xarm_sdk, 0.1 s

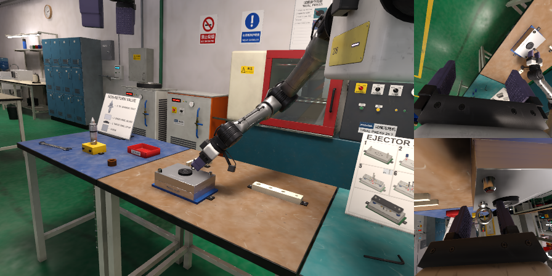R 455 -299 97, 64 -10 -76, 16 99 0, 48. L 568 133 522, 4 -4 -100, -8 -100 4, 94. Base. Camera 289 629 439, 15 -96 -24, -98 -16 6
right.set_servo_cartesian([454.9, -299.0, 96.9, -179.9, 40.3, 170.9])
right.set_gripper_position(430)
left.set_servo_cartesian([568.2, 132.7, 521.8, 177.6, -2.4, -4.6])
left.set_gripper_position(850)
base.move(0.0, 0.0, 0.0)

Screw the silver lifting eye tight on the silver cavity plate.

right.set_servo_cartesian([449.8, -298.8, 122.1, -179.7, 38.7, 173.6])
right.set_gripper_position(285)
left.set_servo_cartesian([568.2, 132.5, 521.8, 177.6, -2.5, -4.6])
